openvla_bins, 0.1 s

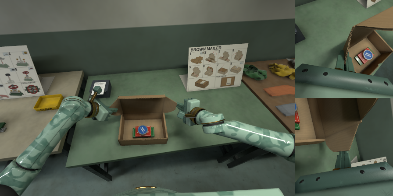R 152 34 625, -39 -27 88, -3 -95 -31, 0. L -164 57 620, 46 9 88, 73 52 -44, 3. Base. Camera 671, 0 -65 -76

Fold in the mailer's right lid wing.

121 132 124 127 124 127 0 133 129 127 127 107 104 0 128 128 128
